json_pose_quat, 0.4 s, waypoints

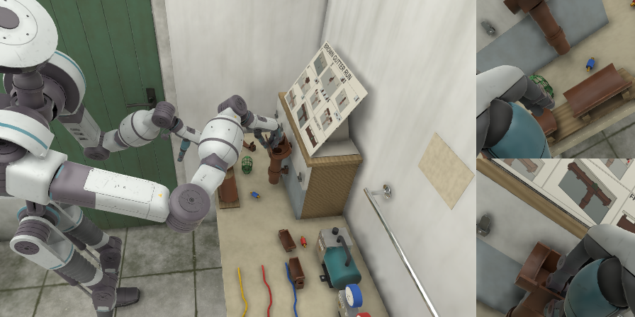R 809 146 267, 18 0 -98, 98 -1 18, 0, tips 21 48 153, 33 66 155, 9 67 154. L 509 229 152, 0 0 -100, -100 0 0, 119, tips 21 14 152, 30 -130 154, 6 -130 154. Base. Camera 524 -922 1161, 11 74 -66, 99 -13 2
{"right": {"position": [0.809, 0.146, 0.267], "rotation": [0.064, 0.706, 0.702, 0.062], "gripper": 0.000, "thumb": [0.021, 0.048, 0.153], "index": [0.033, 0.066, 0.155], "middle": [0.009, 0.067, 0.154]}, "left": {"position": [0.509, 0.229, 0.152], "rotation": [0.000, 0.707, -0.707, 0.000], "gripper": 0.119, "thumb": [0.021, 0.014, 0.152], "index": [0.030, -0.130, 0.154], "middle": [0.006, -0.130, 0.154]}, "base": [0.000, 0.000, 0.000]}

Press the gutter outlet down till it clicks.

{"right": {"rotation": [0.064, 0.709, 0.699, 0.062], "thumb": [0.024, 0.074, 0.142], "index": [0.030, 0.052, 0.149], "middle": [0.008, 0.054, 0.147]}}
